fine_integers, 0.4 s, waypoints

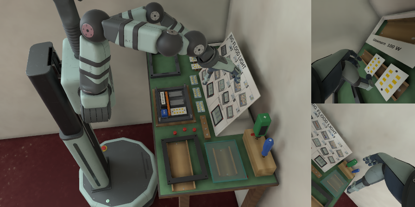R 496 -264 1223, 0 0 -100, 100 0 0, 81, tips 13 -10 103, 18 89 104, 3 90 105, -11 90 102. L 591 310 831, 1 2 -100, -26 -96 -3, 31, tips 13 -9 91, 13 -70 92, 5 -36 62, -8 -34 55. Base. Camera 224 -844 1869, 6 64 -77, 98 -19 -8
49646,-26440,122297,-22212,-22203,18,8060,1253,-1035,10329,1775,8899,10427,330,8962,10528,-1055,8990,10218,59053,30977,83051,-30889,4143,-138,3134,1315,-918,9086,1271,-6983,9162,501,-3640,6208,-843,-3369,5510,0,0,0

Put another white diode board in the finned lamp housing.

49633,-26515,122284,-22219,-22202,18,8060,1251,-1033,10330,1776,8897,10428,329,8961,10529,-1056,8988,10219,59906,32239,80251,-31043,2222,-56,3121,1309,-905,9080,1266,-6998,9165,502,-3658,6191,-845,-3381,5484,-5,-52,-1
